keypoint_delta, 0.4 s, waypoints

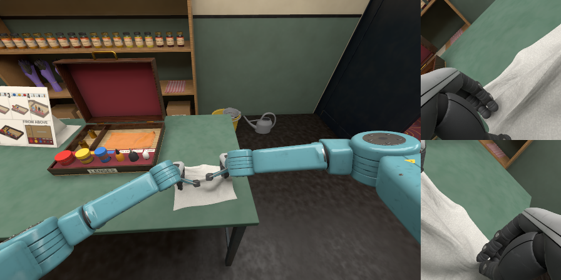R 56 527 380, 0 100 0, -9 0 100, 0, tips 13 41 122, 22 50 125, 4 51 126. L -119 568 374, 0 100 1, 9 1 -100, 36, tips 15 -21 125, 21 -72 125, 4 -72 125. Base. Head -5 42. Camera 595, 0 67 74, 100 0 0

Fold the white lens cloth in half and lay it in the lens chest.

R500500502500500496500500496t505524489i497481490m501490495 L501508501499499494498500503t500501500i500500500m500500500 B500500500 E501500
